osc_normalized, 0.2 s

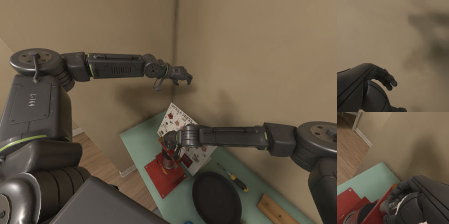R 381 142 295, -1 -1 -100, 36 93 -1, 20, tips 10 23 104, 20 57 105, 5 56 105, -8 34 49, -18 34 44. L 624 178 506, 61 -2 -79, -33 90 -27, 41, tips 12 -13 105, 20 -66 106, 5 -66 105, -8 -34 55, -18 -33 50. Base. Camera 132 36 800, 65 29 -70, 41 -91 0

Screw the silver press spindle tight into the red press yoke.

[-0.001, -0.003, 0.006, -0.002, -0.006, -0.454, 0.86, 0.008, 0.003, -0.001, 0.000, 0.000, 0.000, 0.000, 0.000, 0.000, 0.000, 0.000, 0.000, -0.001, 0.007, 0.000, -0.005, -0.003, 0.003, 0.000, 0.000, 0.000, -0.01, 0.000, 0.000, 0.000, 0.000, 0.000, 0.000, 0.000, 0.000, 0.000, 0.000, 0.000, 0.000, 0.000, 0.000, 0.000, 0.000, 0.000, 0.000]
